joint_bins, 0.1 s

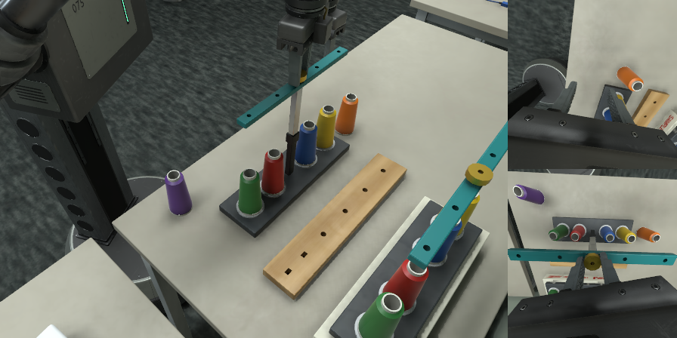R joints 130 -2 -122 74 -71 48 -6, 562 -51 298, 0 0 -100, 19 98 0, 29. L joints 123 21 -127 95 -63 28 45, 560 210 181, 0 0 -100, 90 -44 0, 56. Torso joints 631. Base. Camera 657 -658 715, -19 64 -75, 96 28 0

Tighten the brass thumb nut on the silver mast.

128 128 128 127 127 128 169 36 128 128 128 128 128 128 128 131 127 128 128 128
